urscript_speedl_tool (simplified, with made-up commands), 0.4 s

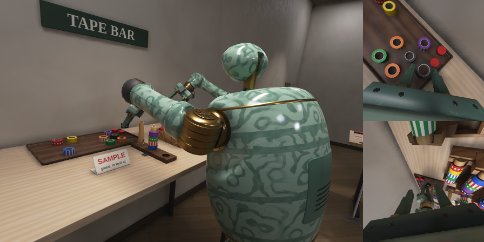R -49 158 1155, -70 69 -20, 67 53 -53, 52. L -275 272 1008, -50 86 4, 10 1 99, 41. Base. Camera 345, 2 22 97, 100 -8 0

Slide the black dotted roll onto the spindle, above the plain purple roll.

right: speedl(in_tool([0.000, 0.000, 0.000, 0.00, 0.00, 0.00]), a=5)
right: rq_move(134)
left: speedl(in_tool([-0.037, -0.114, -0.192, 0.00, 0.00, 0.00]), a=5)
left: rq_move(171)
set_base([0.000, 0.000, 0.000])
